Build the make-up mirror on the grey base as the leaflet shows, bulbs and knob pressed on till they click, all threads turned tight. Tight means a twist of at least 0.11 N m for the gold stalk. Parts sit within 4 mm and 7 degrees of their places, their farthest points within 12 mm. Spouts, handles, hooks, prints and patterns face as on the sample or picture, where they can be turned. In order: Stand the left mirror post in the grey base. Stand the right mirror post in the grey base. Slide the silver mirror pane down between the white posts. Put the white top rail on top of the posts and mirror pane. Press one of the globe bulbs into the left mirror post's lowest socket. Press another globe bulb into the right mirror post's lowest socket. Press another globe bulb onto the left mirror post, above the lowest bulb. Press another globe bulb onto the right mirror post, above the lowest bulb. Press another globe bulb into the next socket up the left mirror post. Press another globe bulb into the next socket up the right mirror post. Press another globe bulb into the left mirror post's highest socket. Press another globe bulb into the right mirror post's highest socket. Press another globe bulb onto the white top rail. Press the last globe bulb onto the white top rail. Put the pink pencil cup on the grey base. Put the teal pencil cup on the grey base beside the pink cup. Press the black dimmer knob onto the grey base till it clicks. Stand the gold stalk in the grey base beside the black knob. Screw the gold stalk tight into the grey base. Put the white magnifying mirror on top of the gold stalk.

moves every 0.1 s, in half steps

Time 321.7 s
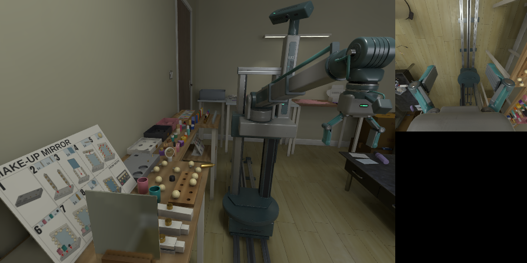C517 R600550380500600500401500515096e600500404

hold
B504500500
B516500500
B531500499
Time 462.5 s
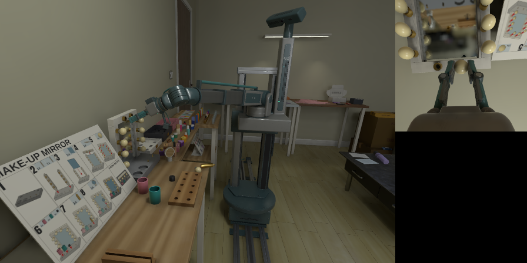C517 R430557478412546513484497401026e496533490

R484500504
R483500502500500500500
R480500502499500499500
R476498503499500496500
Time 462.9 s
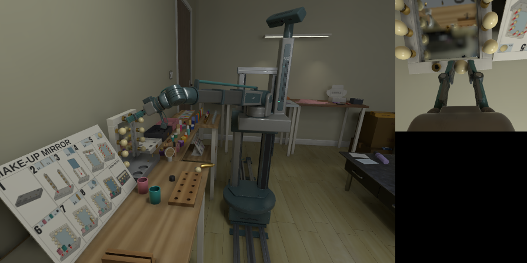C517 R427557478413547512485497401026e493533490

R464496506499500493500
R456496508499500490500
R450494508498500489500
R447496508499500487500
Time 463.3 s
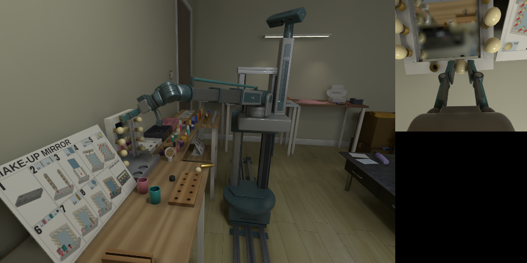C517 R421556479415552512485497401026e486530491

R454496506499500490500
R454496506499500493500
R459498505
R466500504
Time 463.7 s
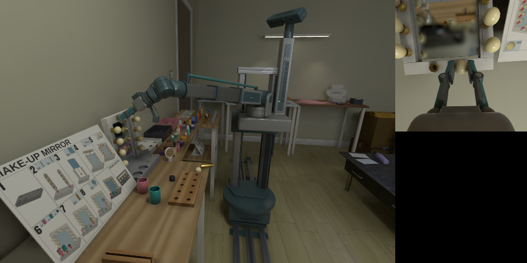C517 R418555479419558511484497401026e480526491

R479504503501500507500
R493506501502500511500
R513508499502500517500
R530510497503500519500
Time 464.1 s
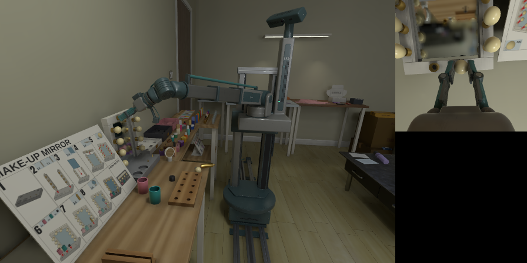C517 R419555479417554512484497401026e483528491

R537510496502500517500
R536508494502502511500
R526506495
R513504496500500503500
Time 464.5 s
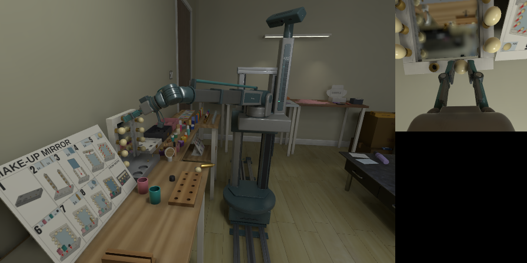C517 R425556478413547513484497401026e490532490

hold
hold
hold
R500500500499502499511
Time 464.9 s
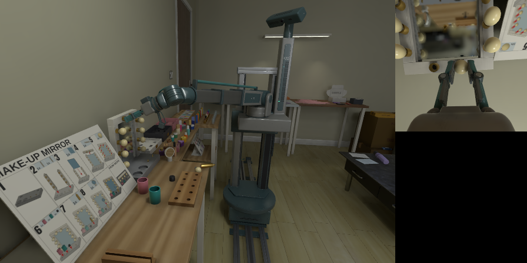C517 R425556478412546512485497401026e491533490

hold
hold
hold
R500500500
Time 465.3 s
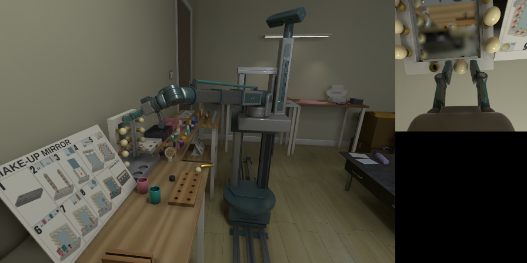C517 R425557478413547513484497401037e491533490

hold
R503500500
R513494499
R524488497
R541484495493504498500
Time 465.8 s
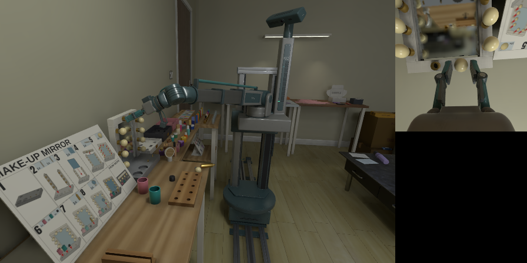C517 R428555478413547513484496401038e493532490

R551488494482508498500
R558502495462520497500
R558518498441532495500
R558534501421544494500
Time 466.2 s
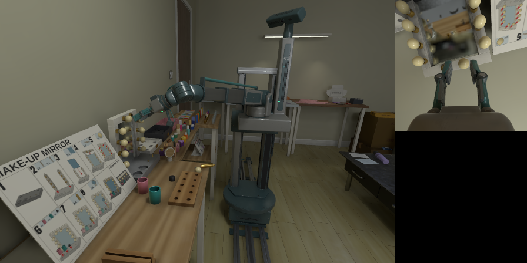C517 R437556477415552512471473408037e500530490

R561542501408554492497
R565548500401560490500
R567550499400566489500
R565552500401570487500
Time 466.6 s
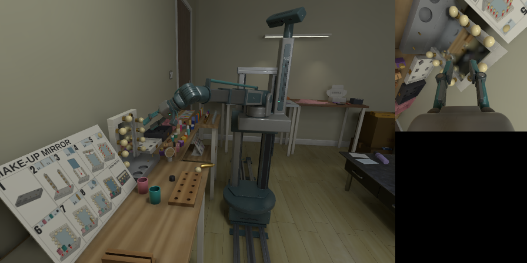C517 R448564477422562508443434452034e507532493

R565552500404574484500
R566552501407576485500
R566550501409578483500
R566550501412582483500
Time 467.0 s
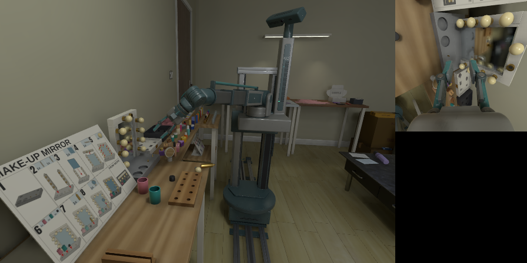C517 R460573478430572504430431520034e513535495

R566550501414584481500
R566550501417588478500
R566550501420590478500
R565550500422592477500
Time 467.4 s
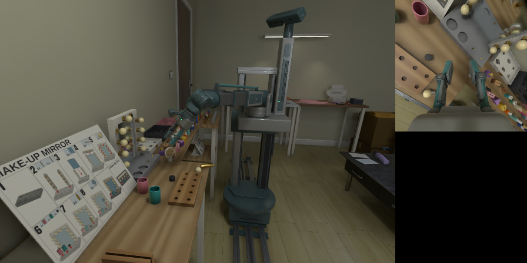C517 R471582478441581500450464579034e518538498

R566550501426594476500
R566550501430596474500
R566550501432598473500
R568550500436598472500
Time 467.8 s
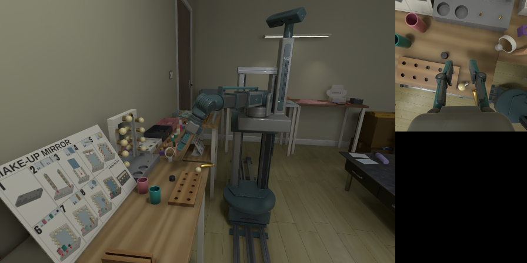C517 R482590478452587495501507600034e523542501

R566548501439600472500
R566548501443602468500
R566550501446604468500
R565550500450604467500
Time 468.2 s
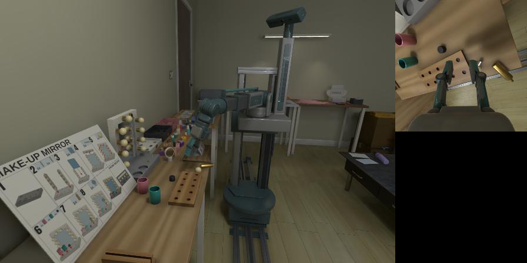C517 R494599478464593490559531574034e528546504

R562546500456600467500
R554538500465586470500
R544532501471572475500
R531524501480552481500
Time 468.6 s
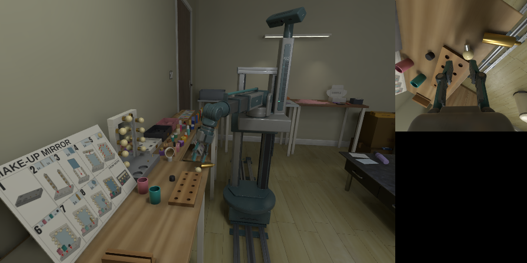C517 R503605478473595486591530529034e531551507

R520516501488534487500
R511508500493518493500
hold
hold
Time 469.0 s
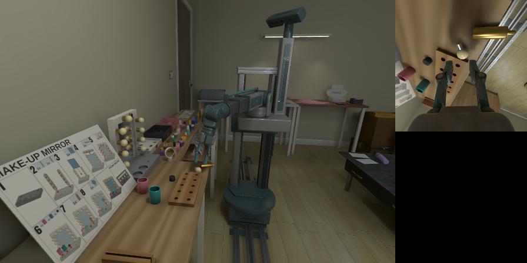C517 R505607478476596485595527517034e532552508

hold
hold
R499510499500498500500
R494522497
R492540497500496500500
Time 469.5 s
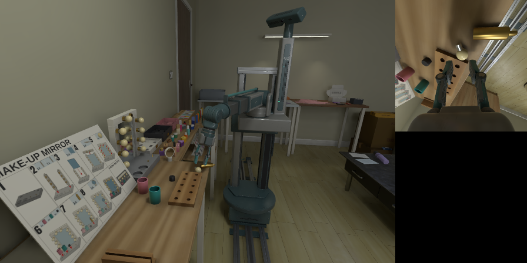C517 R504609478476596484595527518034e532554508

R490552495
R492550494
R493540495
R496524498
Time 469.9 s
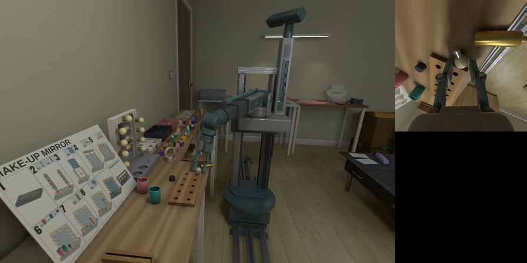C517 R503617477476596484595527519035e530561507

R497510500500500500466
R500504500
hold
hold
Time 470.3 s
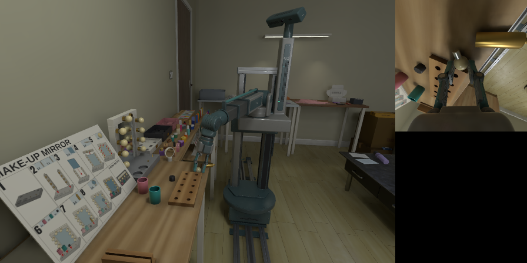C517 R503618477476596484595527519028e530562507

hold
hold
R500498500
R500488500
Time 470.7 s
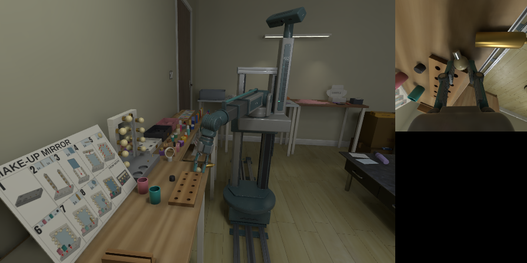C517 R503618477476596484595527519028e530562507

R497474500
R489454502500496500500
R476438506503492500500
R450426511509482498500
